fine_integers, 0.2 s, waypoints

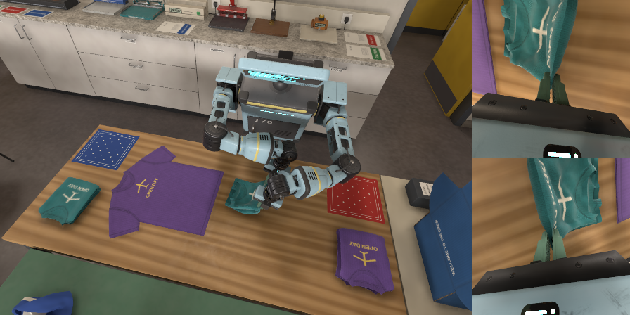R 398 27 889, 12 -26 -96, -11 -96 25, 7. L 529 12 890, -16 -24 -96, 11 96 -26, 6. Base. Camera 1150 0 1865, -66 -11 -74, -21 98 4
39768,2722,88875,28712,-1389,1958,710,52911,1181,88972,-1976,-29660,3737,641,0,0,0

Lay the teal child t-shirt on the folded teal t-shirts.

39795,1562,91704,28462,-1193,1919,0,52980,93,91868,-1887,-29558,4078,45,3,5,1
